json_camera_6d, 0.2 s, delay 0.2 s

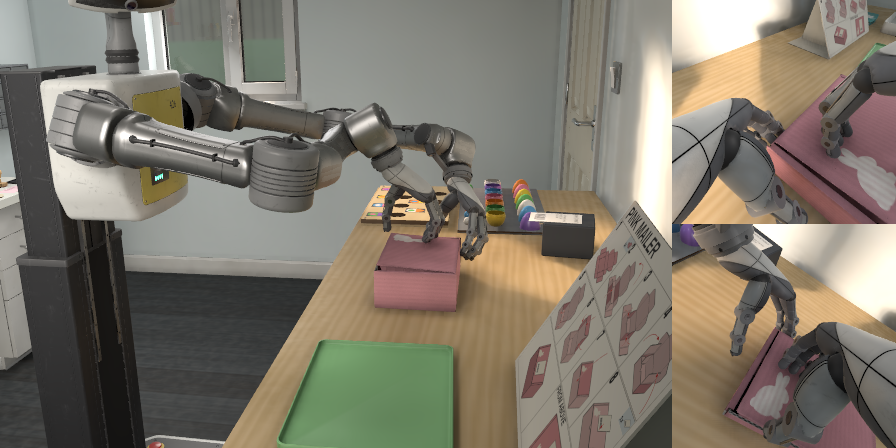R 150 10 1414, -12 91 40, 97 20 -16, 68, tips 12 8 134, 25 90 135, 6 94 136, -11 90 131. L 235 39 1454, -48 88 -4, -68 -35 64, 90, tips 10 2 134, 25 -104 135, 6 -104 135, -11 -105 131. Base. Camera 1347, -3 -96 -28
{"right": {"position": [0.150, 0.010, 1.414], "rotation": [0.227, -0.370, 0.901, 0.966, 0.199, -0.162], "gripper": 0.068, "thumb": [0.012, 0.008, 0.134], "index": [0.025, 0.090, 0.135], "middle": [0.006, 0.094, 0.136], "ring": [-0.011, 0.090, 0.131]}, "left": {"position": [0.235, 0.039, 1.454], "rotation": [-0.551, -0.335, -0.764, -0.683, -0.346, 0.644], "gripper": 0.090, "thumb": [0.010, 0.002, 0.134], "index": [0.025, -0.104, 0.135], "middle": [0.006, -0.104, 0.135], "ring": [-0.011, -0.105, 0.131]}, "base": [0.000, 0.000, 0.000]}

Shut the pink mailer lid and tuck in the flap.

{"right": {"position": [0.150, 0.020, 1.418], "rotation": [0.228, -0.370, 0.901, 0.966, 0.201, -0.162], "gripper": 0.068, "thumb": [0.012, 0.008, 0.134], "index": [0.025, 0.090, 0.135], "middle": [0.006, 0.095, 0.136], "ring": [-0.011, 0.090, 0.131]}, "left": {"position": [0.235, 0.039, 1.454], "rotation": [-0.552, -0.335, -0.763, -0.681, -0.347, 0.645], "gripper": 0.089, "thumb": [0.010, 0.002, 0.134], "index": [0.025, -0.101, 0.136], "middle": [0.006, -0.105, 0.135], "ring": [-0.011, -0.105, 0.131]}, "base": [0.000, 0.000, 0.000]}
